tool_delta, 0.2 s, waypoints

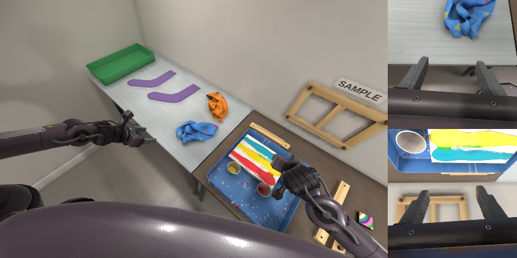R 354 563 235, 37 75 56, -83 0 55, 71. L -209 594 381, 49 75 45, 68 0 -74, 72. Base. Camera 765, 0 82 57, 100 0 0

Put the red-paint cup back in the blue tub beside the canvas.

done
